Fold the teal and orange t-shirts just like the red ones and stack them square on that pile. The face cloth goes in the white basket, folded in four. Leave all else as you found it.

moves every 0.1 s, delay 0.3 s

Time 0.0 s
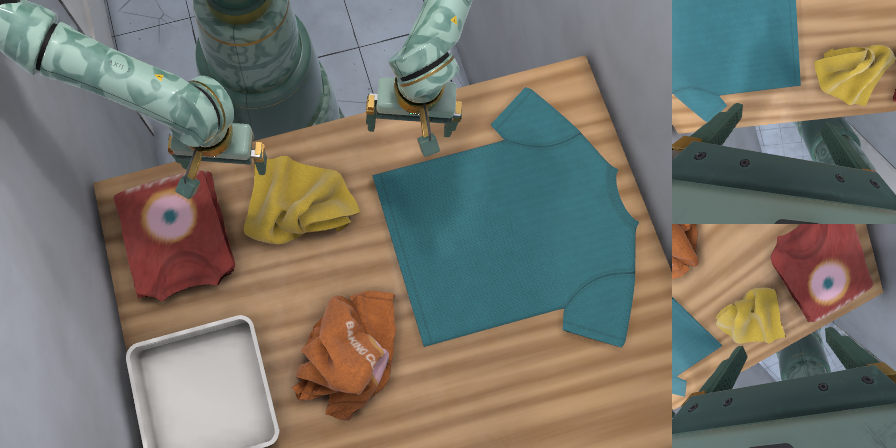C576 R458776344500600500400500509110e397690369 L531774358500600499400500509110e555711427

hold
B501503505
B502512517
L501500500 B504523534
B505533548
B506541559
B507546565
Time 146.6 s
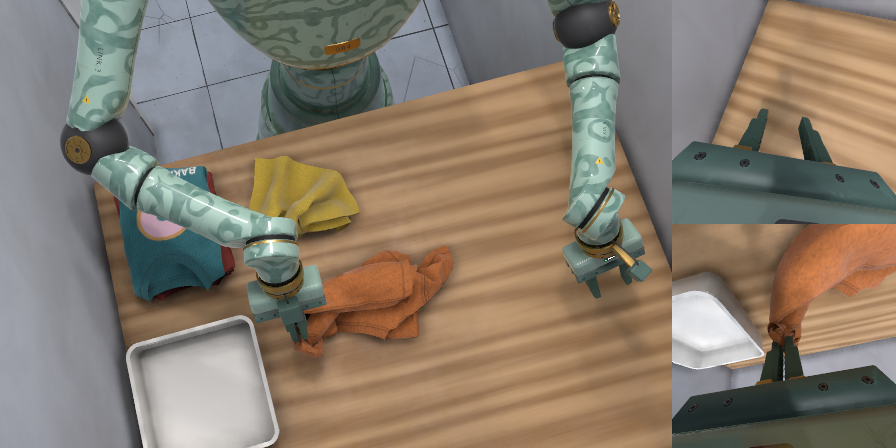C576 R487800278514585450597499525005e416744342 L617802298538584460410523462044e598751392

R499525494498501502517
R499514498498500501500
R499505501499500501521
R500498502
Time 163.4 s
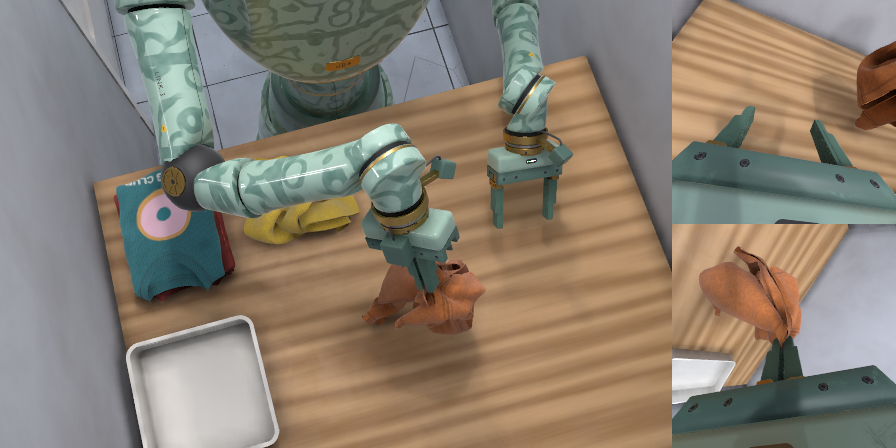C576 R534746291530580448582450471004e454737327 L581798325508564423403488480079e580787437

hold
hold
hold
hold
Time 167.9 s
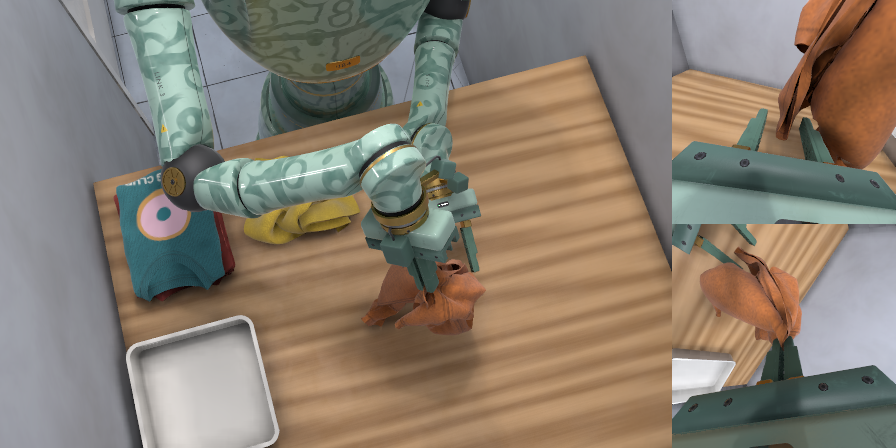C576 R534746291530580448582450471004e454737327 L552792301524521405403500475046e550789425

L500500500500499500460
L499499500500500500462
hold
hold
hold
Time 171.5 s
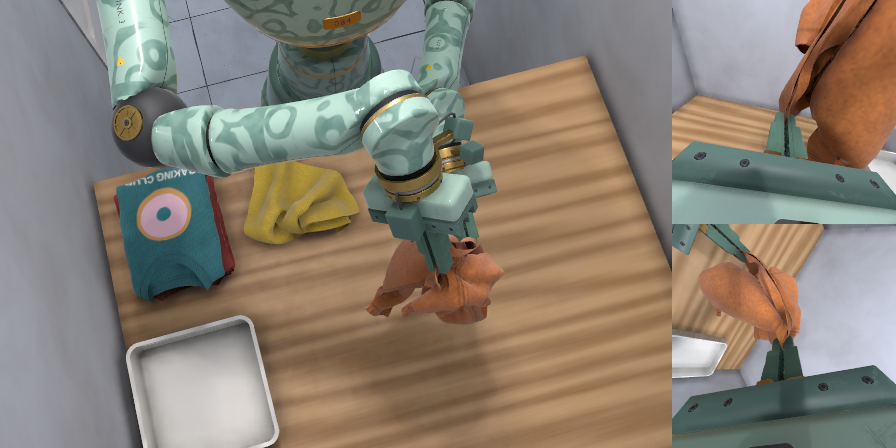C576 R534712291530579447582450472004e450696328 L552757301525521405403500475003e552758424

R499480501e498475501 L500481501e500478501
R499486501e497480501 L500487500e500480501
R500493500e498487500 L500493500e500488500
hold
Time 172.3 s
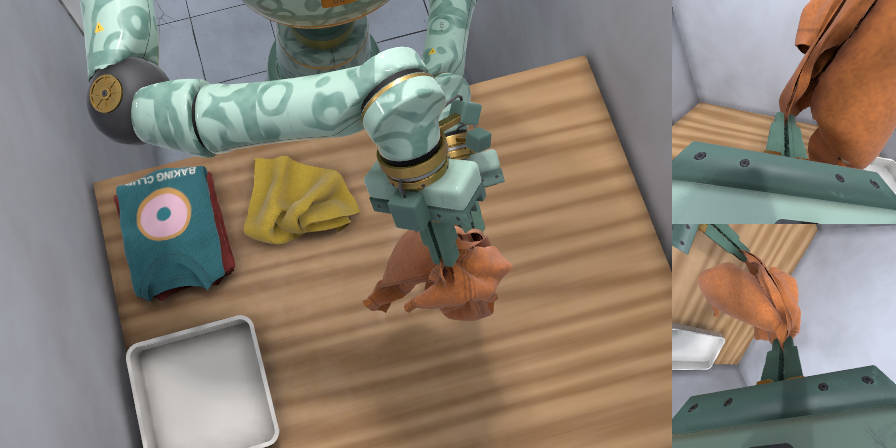C576 R534701291530579447582450472004e449680329 L552747301525521405403500475003e551743424

hold
hold
hold
hold
hold
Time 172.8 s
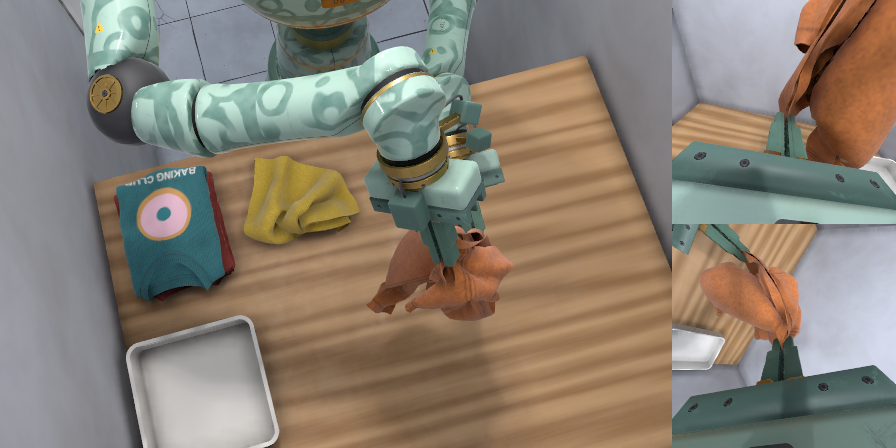C576 R534701291530579447582450472004e449680329 L552747301525521405403500475003e552744424

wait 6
R497500500 L502495501502501497500
R495501500 L505491501504502493500
R492503499 L509486501506504489500
R490504498 L511482501507505486500
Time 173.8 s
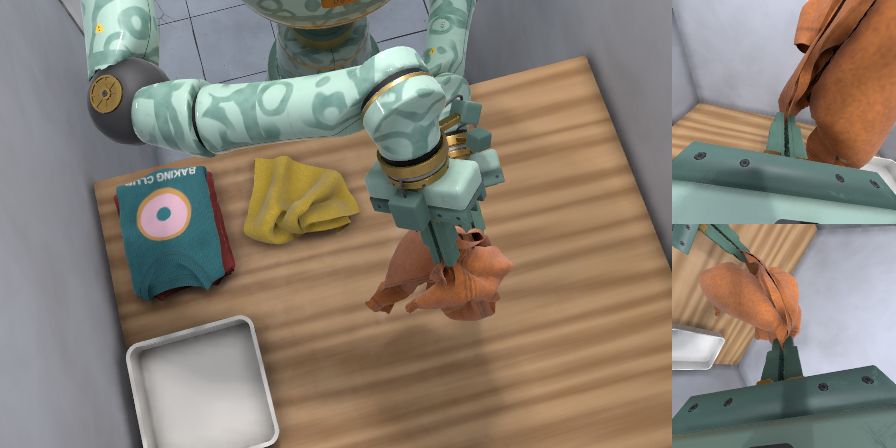C576 R534701291530579447582450472004e449680329 L552747301525521405403500475003e552744424

R489504498501500500500 L512480502508505484500
R489504499 L511480502508505484500
R489504498 L510480502508505484500
R490504498 L510481501508505484500
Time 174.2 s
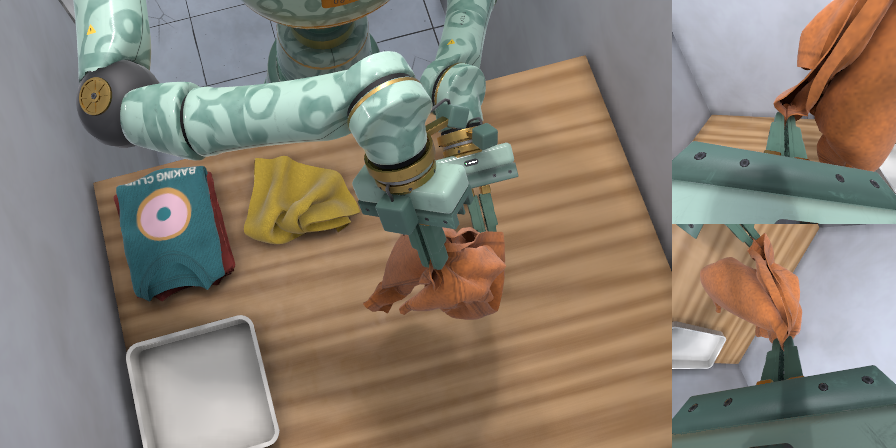C576 R530703290530579447582450472004e446681329 L555741302524525406404519481003e559743423

R490504498 L510482501508505484500
R491505499 L509482501508505485500
R491505499 L508481501508505485500e520492487
R491505499 L508481501508506484500
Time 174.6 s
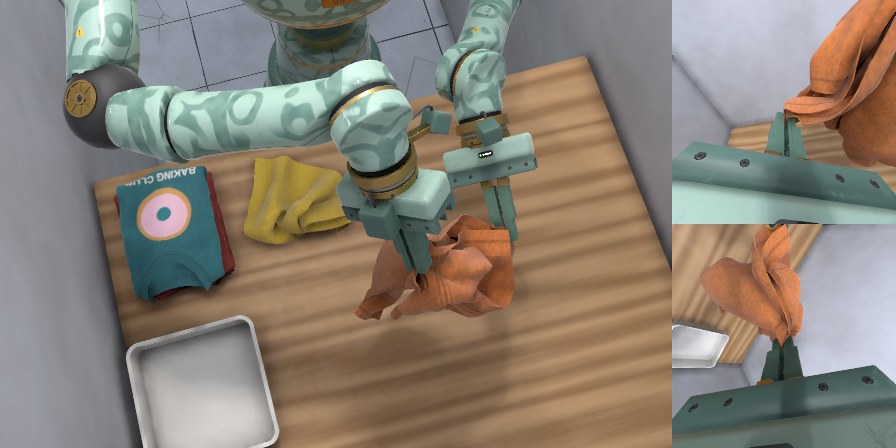C576 R526704289530580448582450471004e442682329 L560733302523530408410543491003e567742419

R492505499500501499500 L508482501508506484500
R493504499 L508483501508506485500
R493504499499502499500 L507484501508506485500
R493504499499502499500 L507483501508507485500
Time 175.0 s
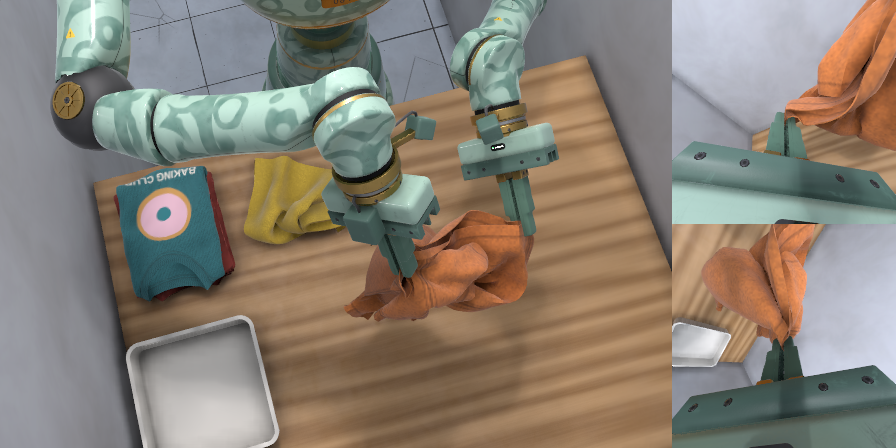C576 R522707289531580448582450471004e438684329 L563725303524535409422563504003e575738413

R494504500500502498500 L507484502508507485500
R494504499 L507484502508506485500
R494505500500501498500 L506484501508506485500
R494506500500502498500 L506483500509506485500
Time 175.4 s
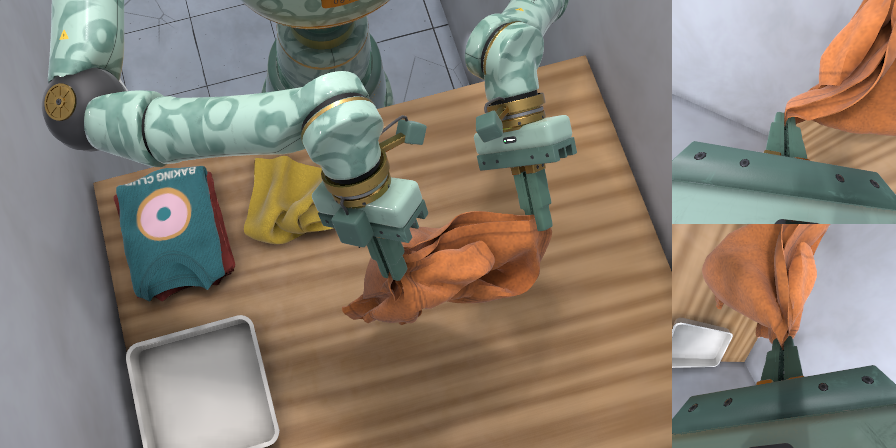C576 R520709288530579446580448469004e435686330 L566718303523539411438577518003e581734408

R493507500 L505482501509506485500
R493509500500502498517 L503481501508507485500
R492514501501504496500 L501480501508507485500
R492521503503506492538 L500478501508507486500
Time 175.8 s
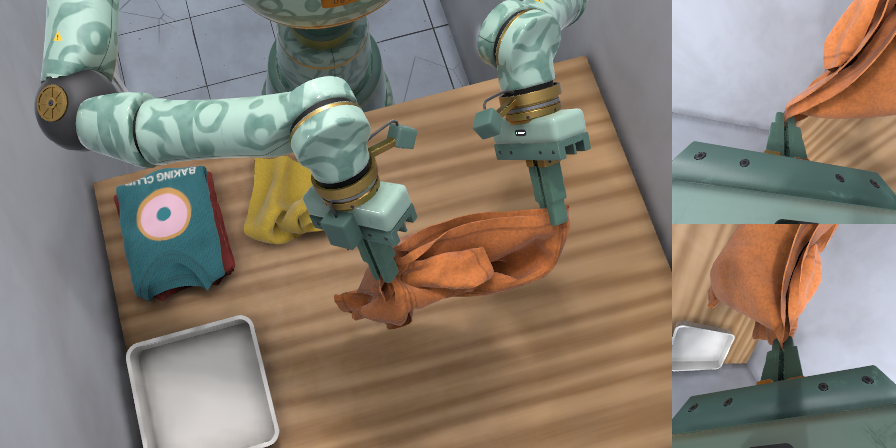C576 R517711288531578446578446467004e432688330 L569712303525544414459585532003e586730403

R492531504505508489500 L500477501507506487500
R493538507506509487500 L500479500507506488500
R495538508506509486500 L500486500
R498536509506509485500 L501492501502501497500
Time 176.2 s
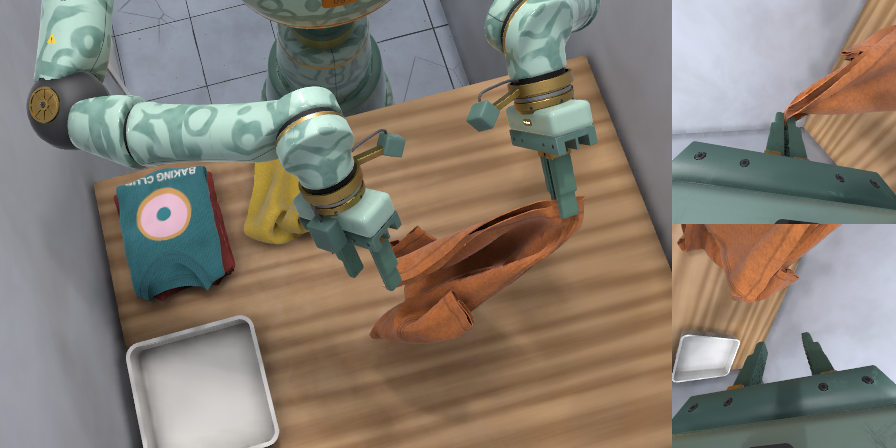C576 R514718288534577446571441461050e427692332 L570704304526548416481587545003e587725396

R499533509505510485500 L500495501
R500533509505510485500 L500495501
R500531508505510485500
R501530508505509486500 L500497500
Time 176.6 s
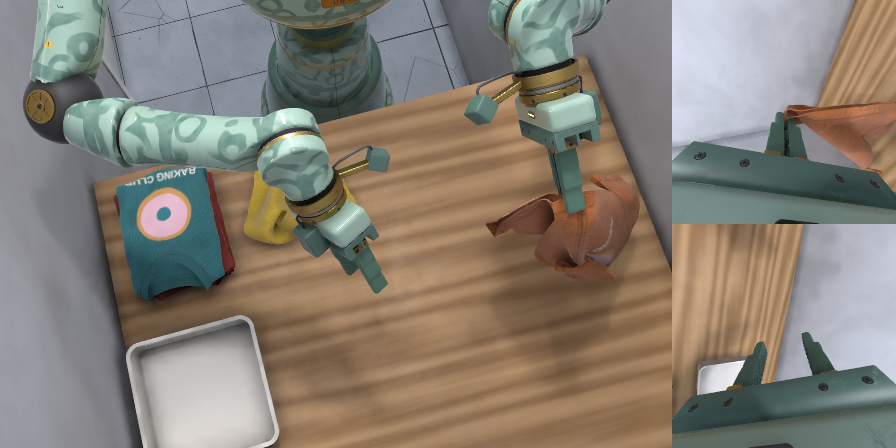C576 R513732291541574447555434449050e421703339 L570699304527550418490586549003e587721391

R502530509505509485500
R503526509505509486500 L500498501
R503521508504508488500
R503515506503506491500
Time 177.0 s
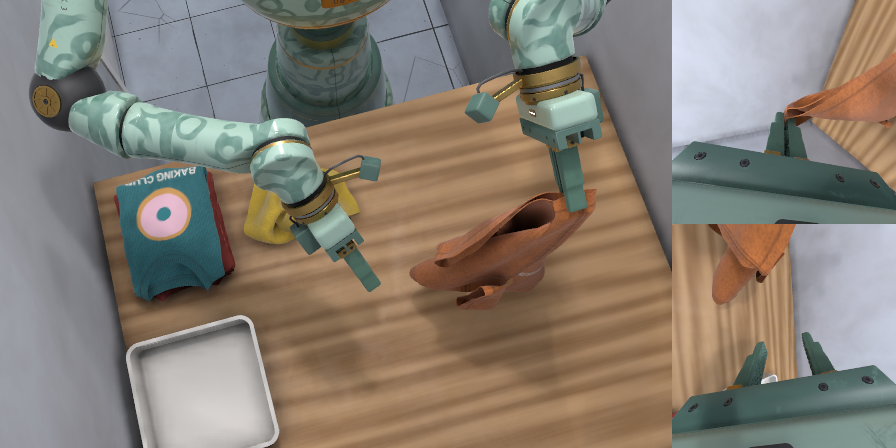C576 R513747295550568446529428436050e418714347 L570697304528550418491586550003e586721390

R501508503 L500499500
hold
R500500501
hold
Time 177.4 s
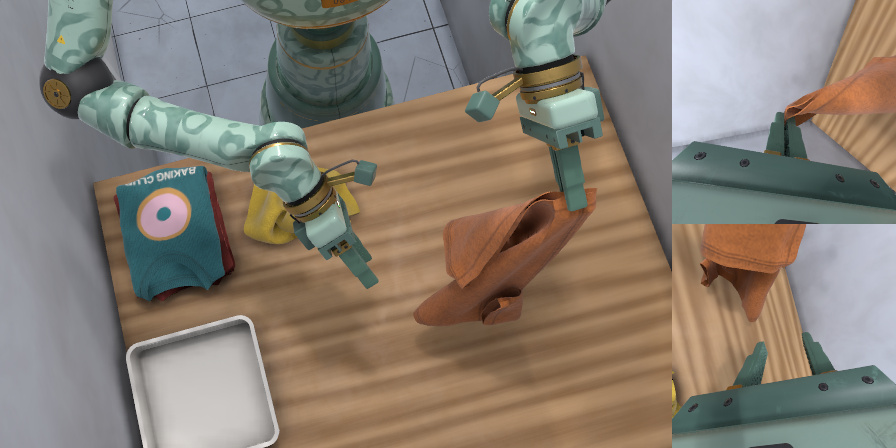C576 R514755297554563444510429430050e417721354 L570697304528550418490586550003e586721390

hold
hold
hold
hold
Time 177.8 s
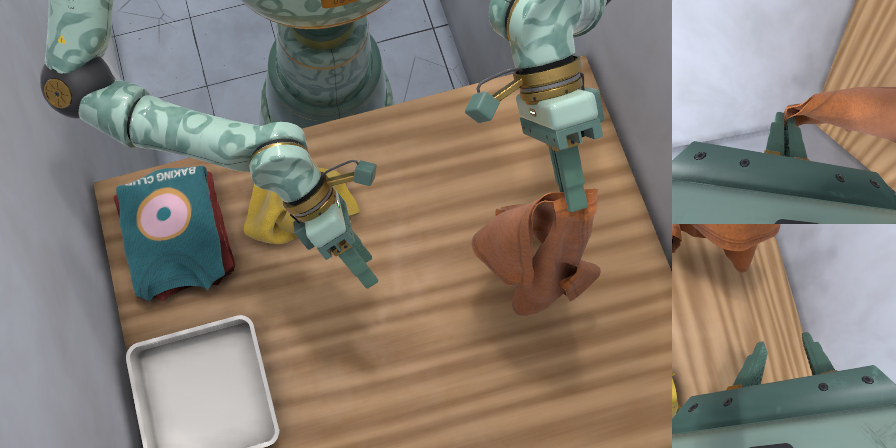C576 R514755297554563444510429431050e417722355 L570697304528550418491586550003e586721389

hold
hold
hold
hold
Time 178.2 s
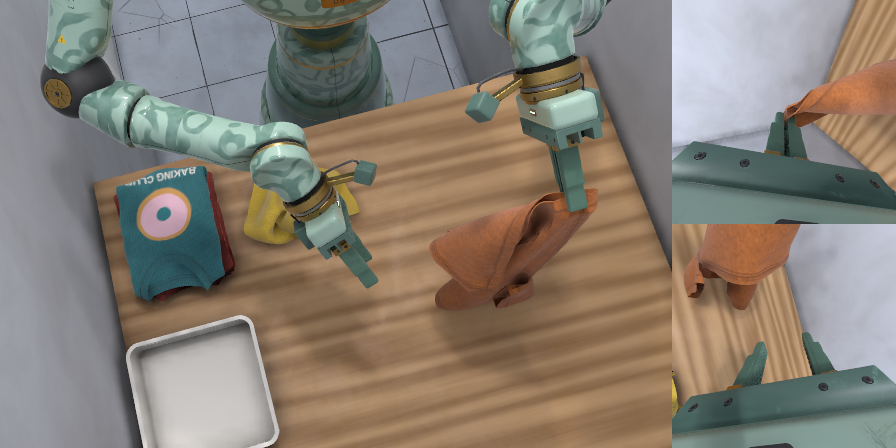C576 R514755297554563444510429431050e417722355 L570697304528550418491586550003e586721389

hold
hold
hold
hold
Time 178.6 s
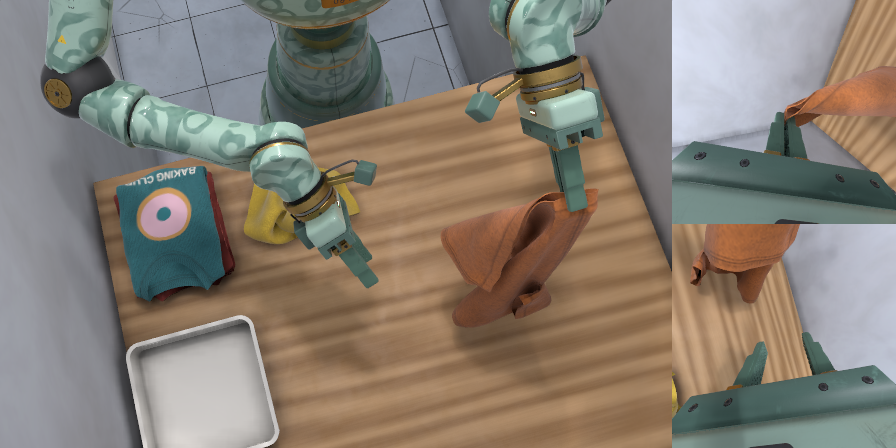C576 R514755297554563444510429431050e417722355 L570697304528550418491586549003e586721389

hold
hold
hold
hold
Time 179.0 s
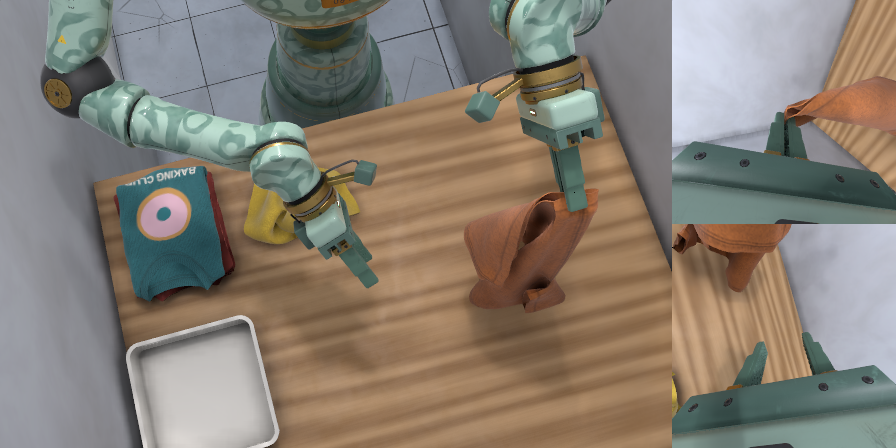C576 R514755297554563444510429431050e417722355 L570697304528550418491586549003e586721389

hold
hold
hold
hold
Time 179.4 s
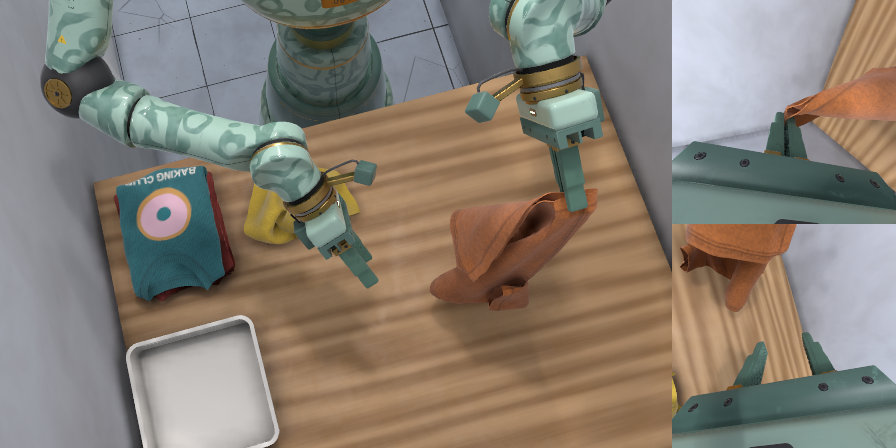C576 R514755297554563444510429431050e417722355 L570697304528550418491586549003e586721389

hold
hold
hold
hold
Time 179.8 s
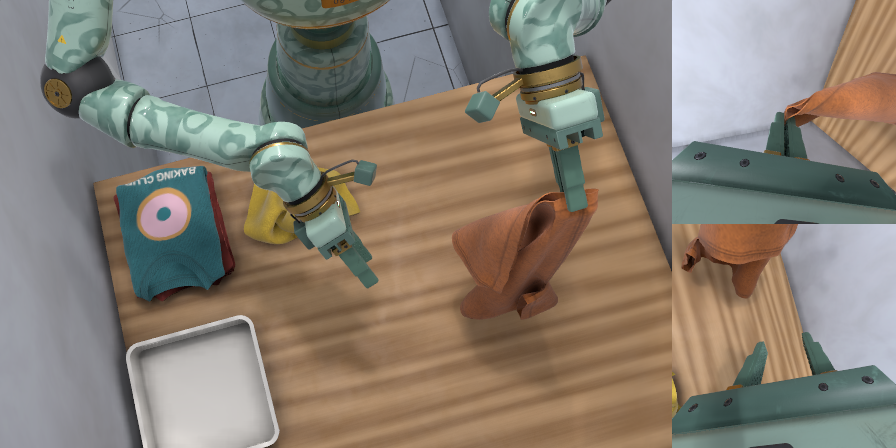C576 R514755297554563444510429431050e417722355 L570697304528550418491586549003e586721389

hold
hold
hold
hold
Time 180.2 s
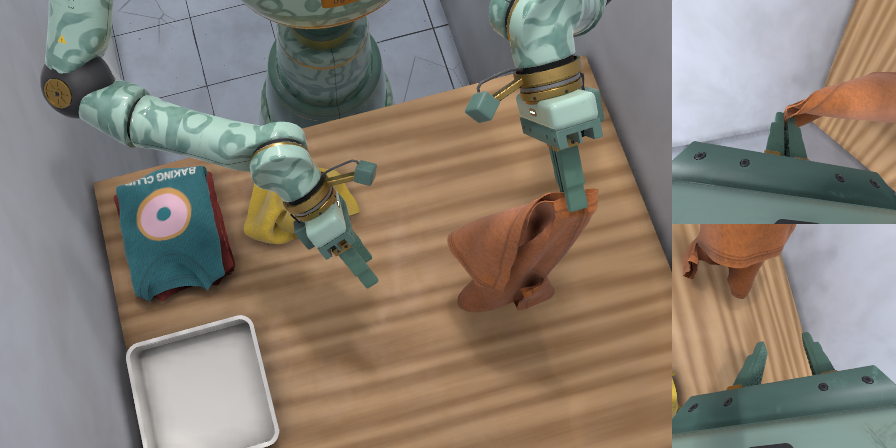C576 R514755297554563444510429431050e417722355 L570697304528550418491586549003e586721389

hold
hold
hold
hold
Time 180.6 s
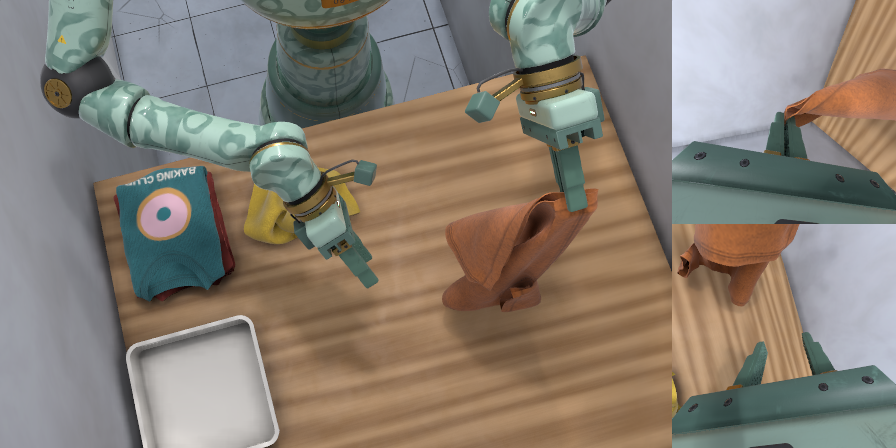C576 R514755297554563444510429431050e417722355 L570697304528550418491586549003e586721389

hold
hold
hold
hold
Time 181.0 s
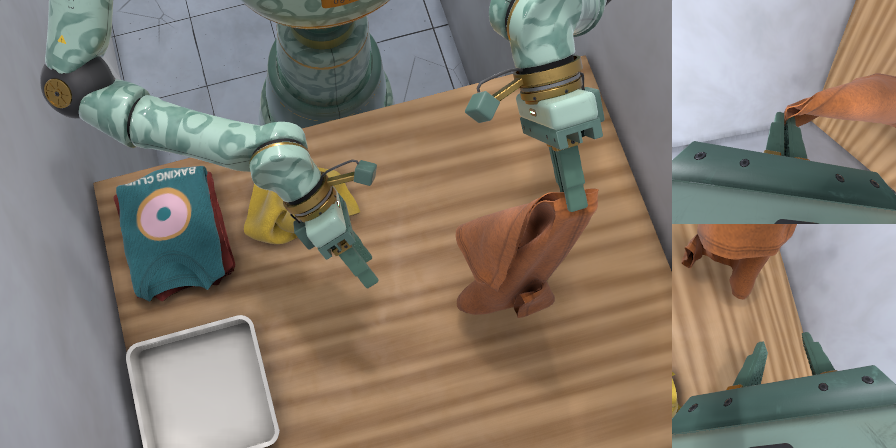C576 R514755297554563444510429431050e417722355 L570697304528550418491586549003e586721389

hold
hold
hold
hold
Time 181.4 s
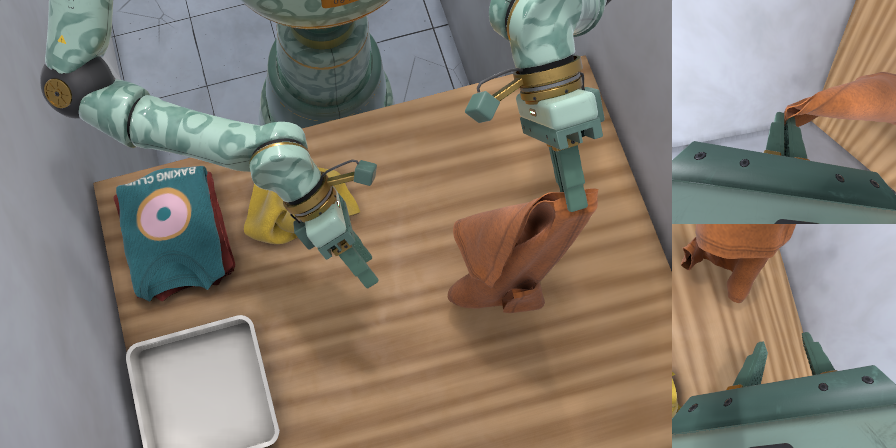C576 R514755297554563444510429431050e417722355 L570697304528550418491586549003e586721389

hold
hold
hold
hold
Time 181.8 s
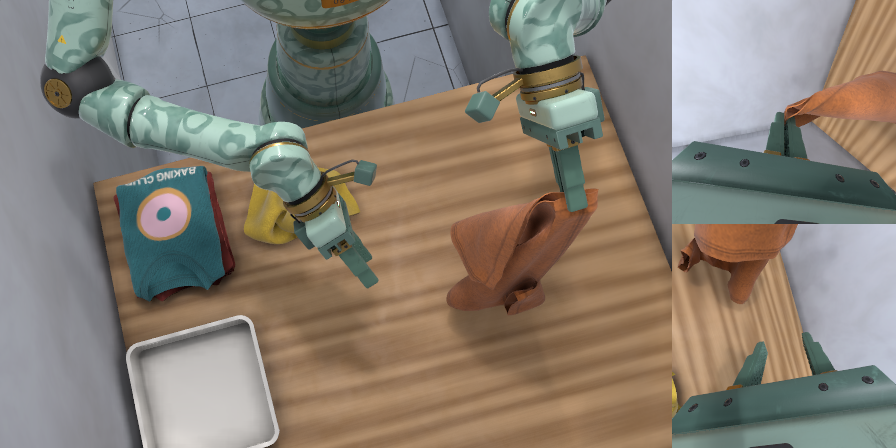C576 R514755297554563444510429431050e417722355 L570697304528550418491586549003e586721389

hold
hold
hold
hold
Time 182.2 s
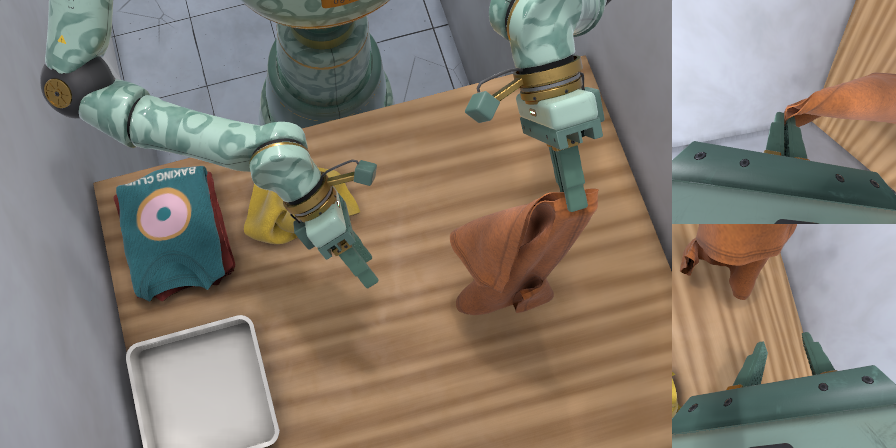C576 R514755297554563444510429431050e417722355 L570697304528550418491586549003e586721389

hold
hold
hold
hold
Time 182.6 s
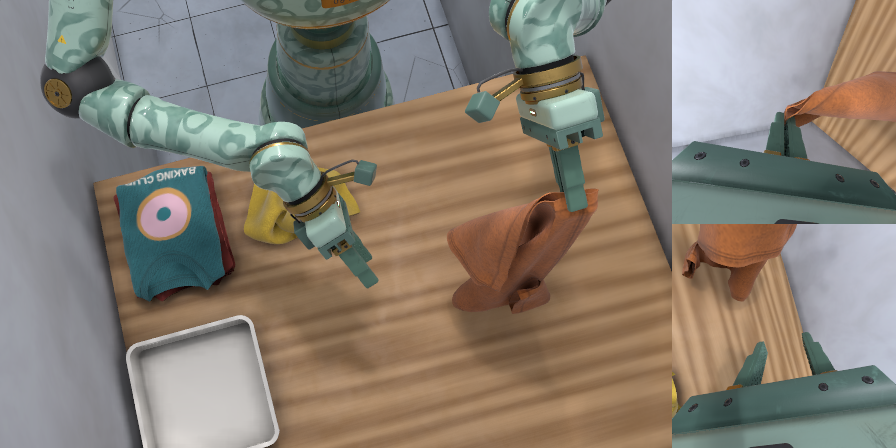C576 R514755297554563444510429431050e417722355 L570697304528550418491586549003e586721389

hold
hold
hold
hold
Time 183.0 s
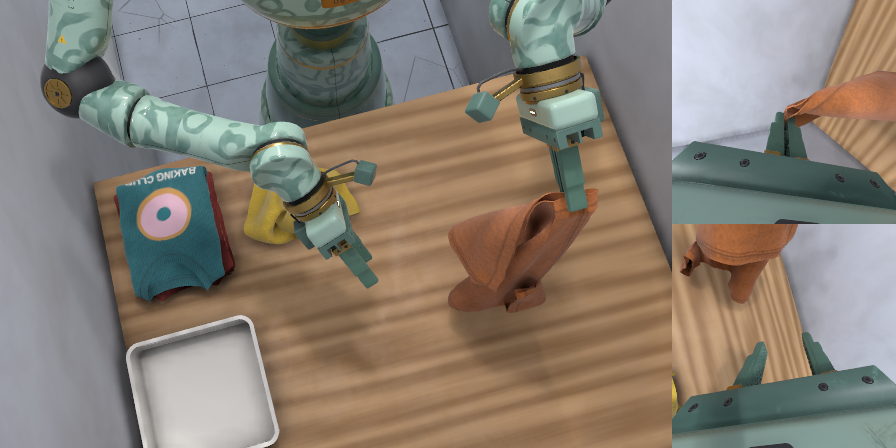C576 R514755297554563444510429431050e417722355 L570697304528550418491586549003e586721389

hold
hold
hold
hold
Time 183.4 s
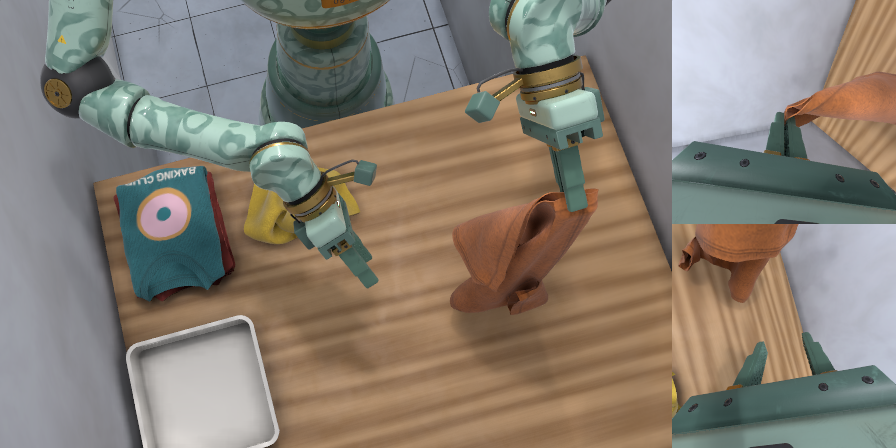C576 R514755297554563444510429431050e417722355 L570697304528550418491586549003e586721389

hold
hold
hold
hold
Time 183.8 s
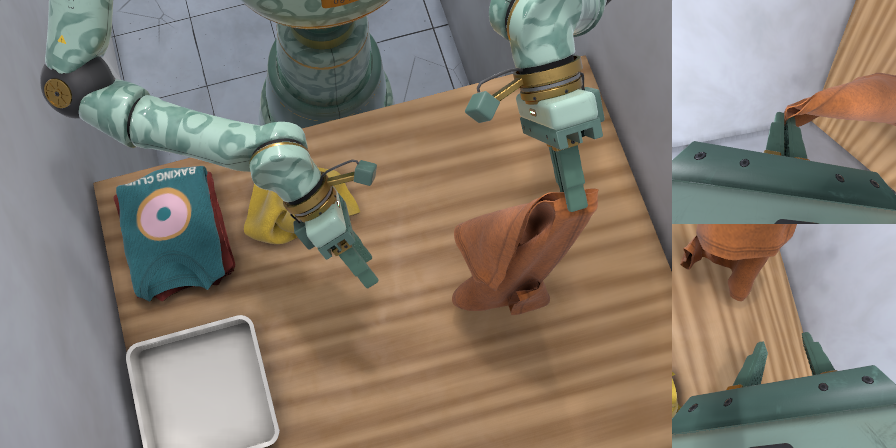C576 R514755297554563444510429431050e417722355 L570697304528550418491586549003e586721389

hold
hold
hold
hold
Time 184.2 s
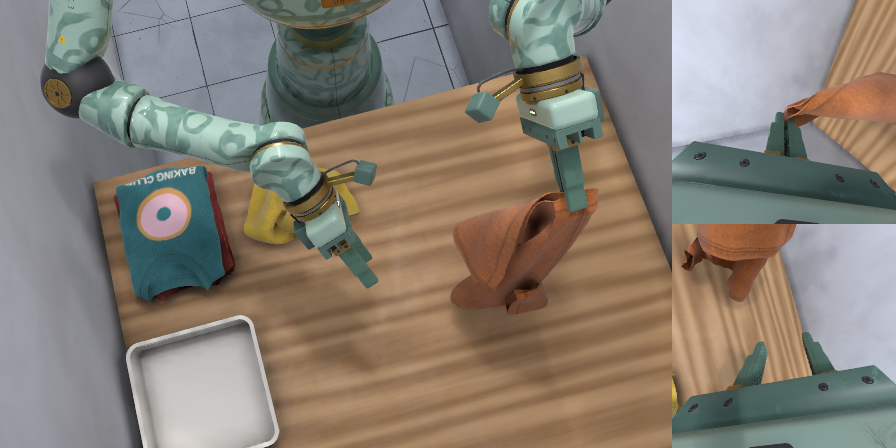C576 R514755297554563444510429431050e417722355 L570697304528550418491586549003e586721389

hold
hold
hold
hold
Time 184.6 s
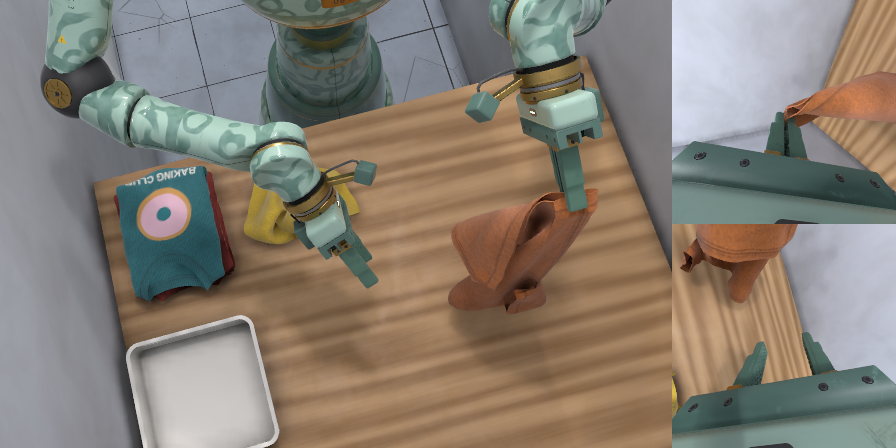C576 R514755297554563444510429431050e417722355 L570697304528550418491586549003e586721389

hold
hold
hold
hold
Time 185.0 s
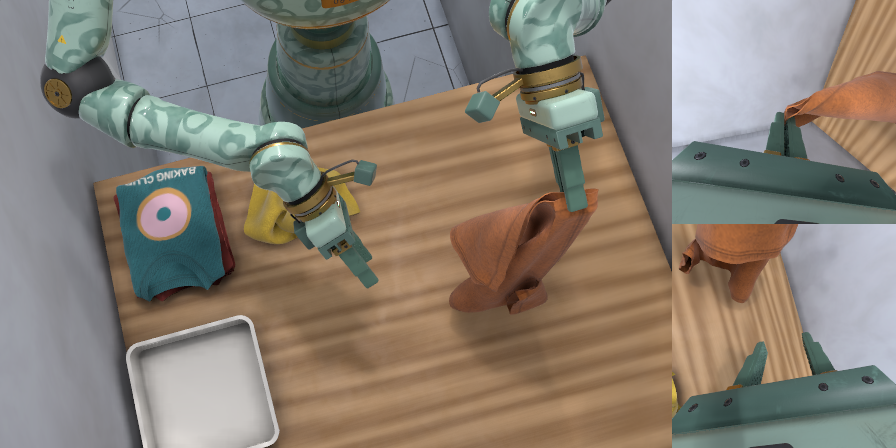C576 R514755297554563444510429431050e417722355 L570697304528550418491586549003e586721389

hold
hold
hold
hold
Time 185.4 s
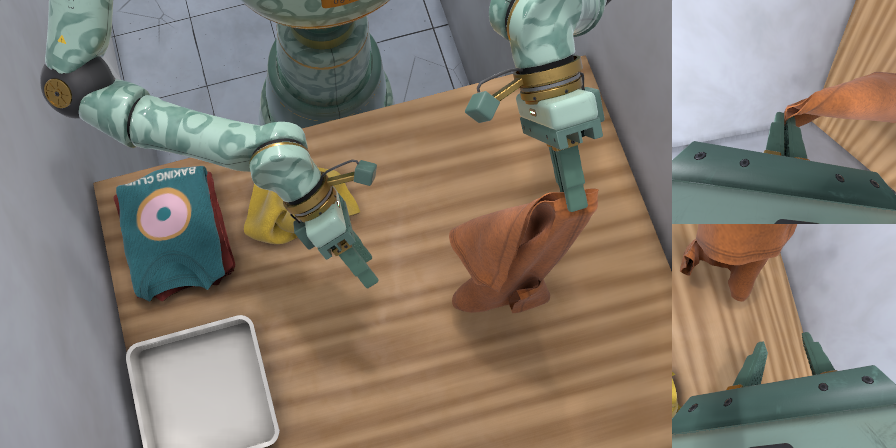C576 R514755297554563444510429431050e417722355 L570697304528550418491586549003e586721389

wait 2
L498498500500502499500e504497499
L494496499503505496500e506492495
L487492497506511492500e506485489
L481489495510517487500e509477483
L477488495514523479500e516466480
L479491497516528471500e525456482
L486496500515530465500e532451489
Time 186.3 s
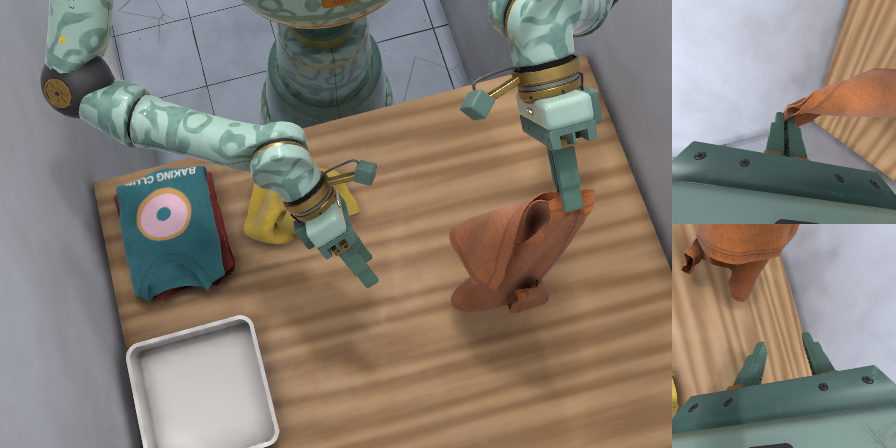C576 R515755297554563444510429431050e417722355 L568696303526551418496585552003e588718387

L497502502512528463500e535451497
L506505503509525463500e534454504
L514507503505520466500e530461510
L519508504503516470500e527467514
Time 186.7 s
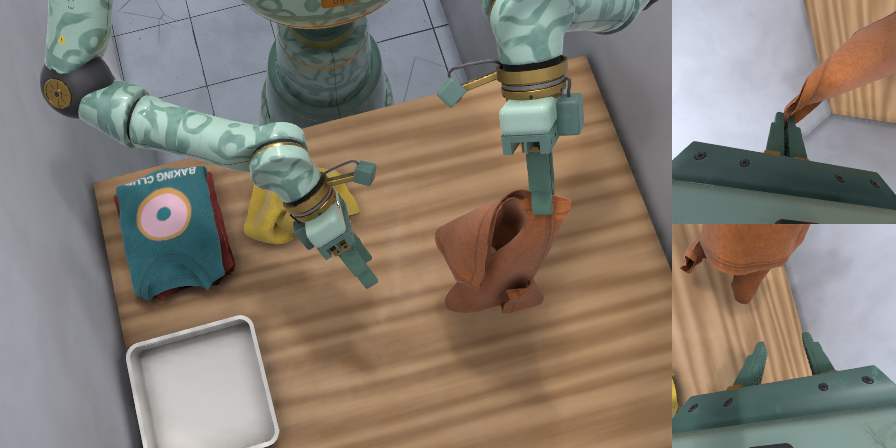C576 R514755297554563444510429431050e417722355 L559692302518559422550563559003e597701380

L521507505501512475500e522474515
L519506505500508482500e517483514
L514504504500504489500e511489510
L507502502500502495500e505495505
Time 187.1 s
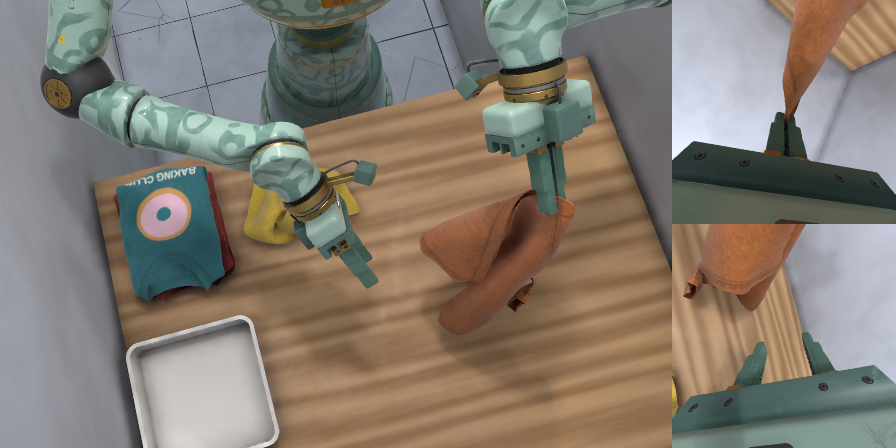C576 R514755297554563444510429431050e417722355 L564695302524555420588523542003e609685383

Le502498502
hold
hold
hold
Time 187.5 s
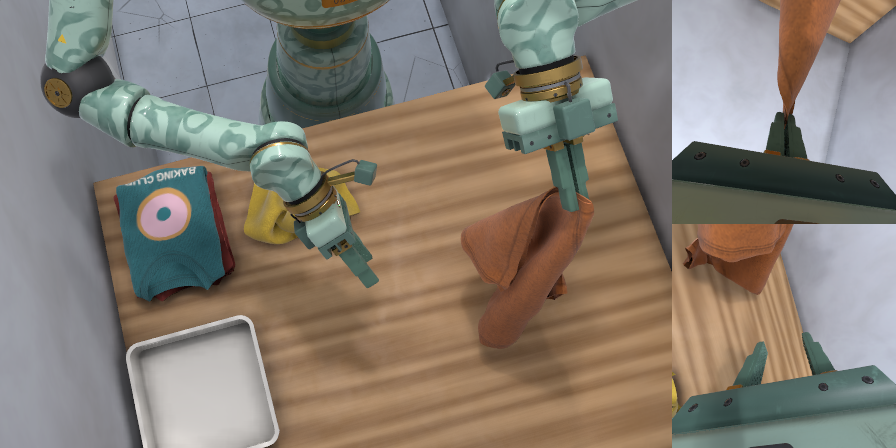C576 R515755297554563444510429431050e417722355 L570697304528550418593506535003e615680387

hold
hold
hold
hold
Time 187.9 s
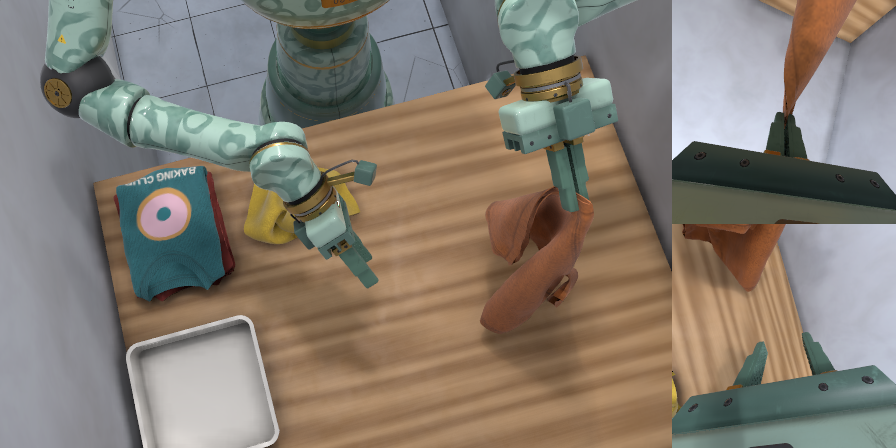C576 R514755297554563444510429431050e417722355 L570697304527550418593506535003e615680388

L500499501
hold
hold
hold
